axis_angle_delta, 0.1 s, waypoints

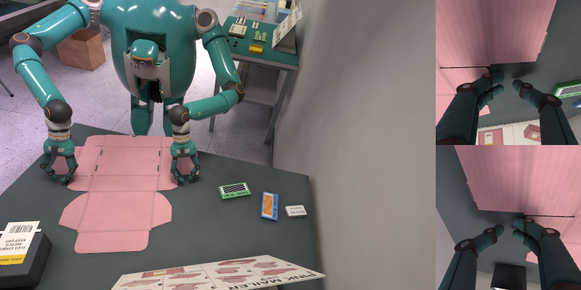R 617 -195 822, 35 -9 -93, -13 98 -15, 13, tips 0 -16 145, 12 14 146, -12 14 147. L 562 233 827, 33 17 -93, -14 98 14, 14, tips 0 16 146, 12 -15 147, -12 -15 147. Base. Camera 1154 284 1558, -73 6 -68, -4 99 12

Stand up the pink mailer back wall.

right position: -0.8 0.3 -0.6; rotation: 0.01 0.98 0.20 0.3; gripper: 1.3; thumb: 0.0 0.0 0.0; index: 0.0 0.1 0.0; middle: 0.0 0.0 0.0
left position: -0.6 -0.4 -0.6; rotation: -0.14 -0.86 -0.50 1.0; gripper: 1.3; thumb: 0.0 0.0 0.0; index: 0.0 0.0 0.0; middle: 0.0 0.0 0.0
base: 0.0 0.0 0.0
